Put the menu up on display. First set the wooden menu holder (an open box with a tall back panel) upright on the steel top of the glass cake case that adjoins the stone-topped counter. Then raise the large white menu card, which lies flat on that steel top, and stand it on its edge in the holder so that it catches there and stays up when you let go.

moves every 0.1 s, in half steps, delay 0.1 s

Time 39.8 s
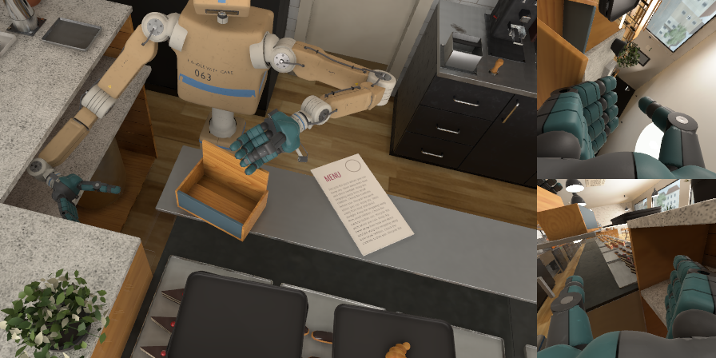C555 R378844443584507447447521418157t500404681i543593684m514593684r486593684l457593684e369812539 L509753440424516437530423444039t500536681i543472683m514472683r486472683l457472683e622762531

Li500493502
Li500494501
Li500497501
hold
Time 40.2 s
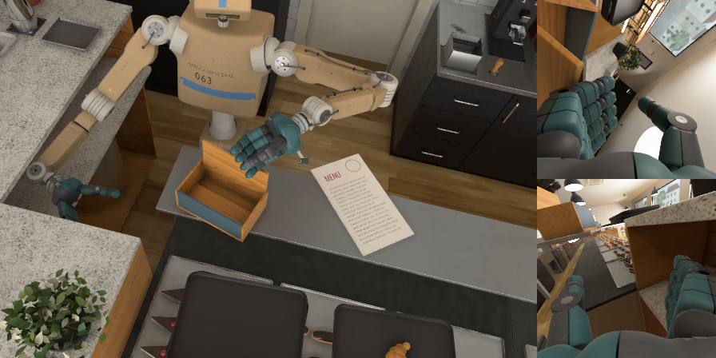C555 R379845441585507447447521418157t500404681i543593684m514593684r486593684l457593684e369812539 L510753437424518437530424442040t500535681i543469684m514469684r486469684l457469684e622758531

R502494508 L500504509
L501504506m500499500r500499500l500499500
L503502505
L503500505
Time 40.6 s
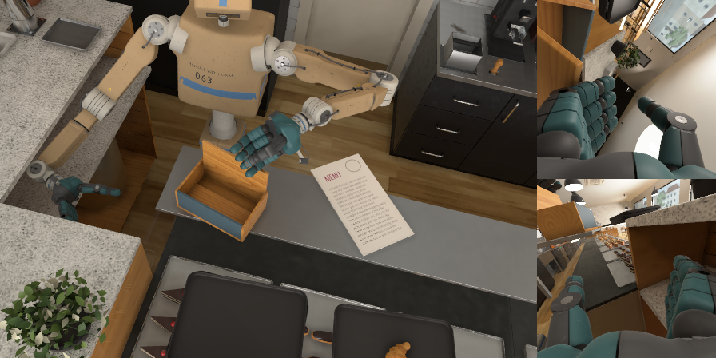C555 R379845441584507447447521418157t500404681i543593684m514593684r486593684l457593684e369812540 L510753438424517437530423443039t500535681i543469684m514469684r486469684l457469684e622759531

R501496506 L503498505i500496501
L502496508
L502486508496500502500t500505500i500491500m500495500r500495500l500495500
L502468508t500509500i500486500m500491500r500491500l500491500
